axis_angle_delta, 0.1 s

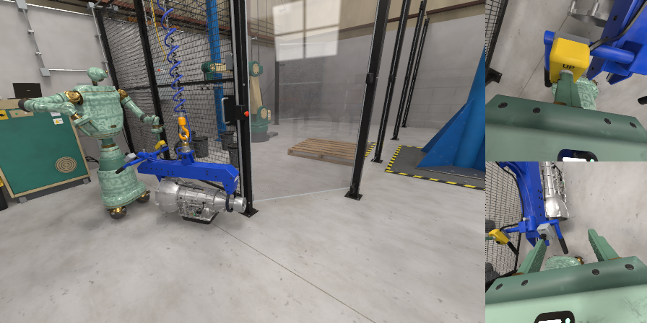R 458 -395 283, 42 30 -85, 13 -95 -27, 75. L 479 207 74, 0 0 -100, 4 -100 0, 0. Base. Camera 2052 -1380 538, -35 87 -34, 93 36 -5

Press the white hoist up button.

right position: 0.0 0.0 0.0
left position: -0.2 0.0 0.9; rotation: 0.36 0.93 0.03 0.1
base: 0.0 0.0 0.0
